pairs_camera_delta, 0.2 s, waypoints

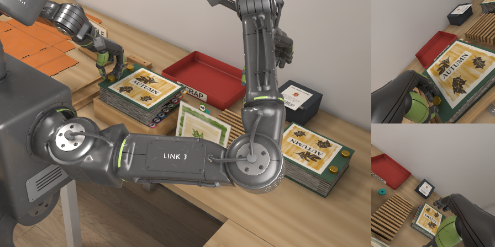R 162 -120 1027, -8 78 62, 60 -46 65, 96, tips 15 -12 123, 21 106 124, 4 106 125, -13 107 122, -28 104 102. L -213 -137 1317, -7 78 62, -74 38 -55, 9, tips 9 -33 123, 25 -59 125, 6 -56 124, -10 -40 61, -21 -40 55. Base. Camera 1632, 7 -78 -62

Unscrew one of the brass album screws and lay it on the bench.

R: position x=+0 y=+0 z=+0 rotation rx=+0.1 ry=+0.0 rz=+0.1 | L: position x=+2 y=+2 z=-2 rotation rx=+0.9 ry=-9.0 rz=-6.7 grip=-9 thumb thumb_x=+11 thumb_y=-15 thumb_z=-5 index index_x=-2 index_y=+7 index_z=-3 middle middle_x=+0 middle_y=+6 middle_z=-2 ring ring_x=+0 ring_y=-1 ring_z=-3 little little_x=+0 little_y=+0 little_z=-1 | base forward=+0 left=+0 turn_left=+0.0
